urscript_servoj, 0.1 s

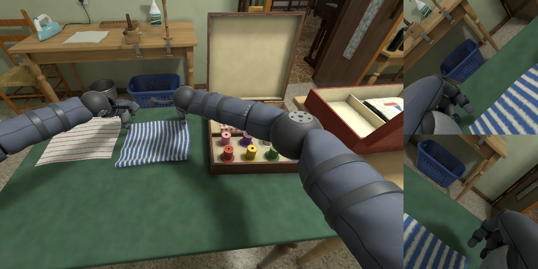R joints 82 -6 -96 49 -132 55 -116, 711 97 831, 13 2 -99, 98 12 13, 26, tips 15 18 124, 15 74 125, 7 43 74, -10 40 66, -22 39 60. L joints 76 52 -86 86 50 -48 48, 677 303 832, 13 0 -99, -99 0 -13, 26, tips 15 -18 124, 15 -74 125, 7 -43 74, -10 -40 66, -21 -39 59. Torso joints 605. Base. Head 2 45. Camera 131 3 1319, 71 2 -71, 3 -100 0
servoj([1.4388, -0.0977, -1.6794, 0.8556, -2.3007, 0.9601, -2.0241]) # right
rq_move(187) # right
set_thumb([0.015, 0.018, 0.124]) # right
set_index([0.015, 0.074, 0.125]) # right
set_middle([0.007, 0.043, 0.074]) # right
set_ring([-0.010, 0.040, 0.066]) # right
set_little([-0.022, 0.039, 0.060]) # right
servoj([1.3290, 0.9092, -1.4994, 1.4993, 0.8738, -0.8393, 0.8423]) # left
rq_move(186) # left
set_thumb([0.015, -0.018, 0.124]) # left
set_index([0.015, -0.074, 0.125]) # left
set_middle([0.007, -0.043, 0.074]) # left
set_ring([-0.010, -0.040, 0.066]) # left
set_little([-0.021, -0.039, 0.059]) # left
set_torso([0.605])
set_base([0.000, 0.000, 0.0000])
set_head([0.0345, 0.7866])

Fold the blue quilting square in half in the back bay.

servoj([1.4476, -0.0133, -1.6667, 1.0723, -2.3090, 1.0794, -1.9365]) # right
set_thumb([0.015, 0.019, 0.124]) # right
set_index([0.014, 0.074, 0.125]) # right
set_middle([0.006, 0.043, 0.075]) # right
set_little([-0.021, 0.039, 0.060]) # right
servoj([1.3308, 0.9780, -1.5044, 1.6373, 0.8859, -0.9137, 0.8824]) # left
rq_move(188) # left
set_thumb([0.015, -0.019, 0.124]) # left
set_torso([0.607])
set_base([0.000, 0.000, -0.0001])
